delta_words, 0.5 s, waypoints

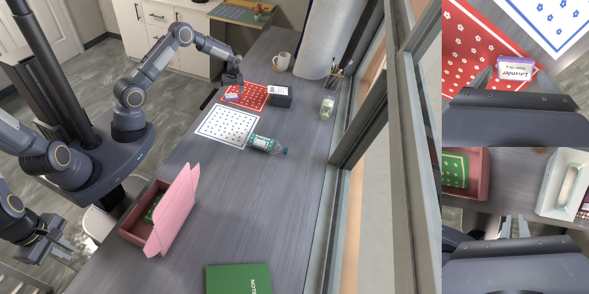R -390 699 221, 24 97 -4, -15 0 -99, 13. L 91 853 1166, 0 100 0, -99 0 -17, 97. Base. Camera 891, 3 75 66, 100 -4 0

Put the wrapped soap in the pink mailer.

L down 14 ccw 1 close 5
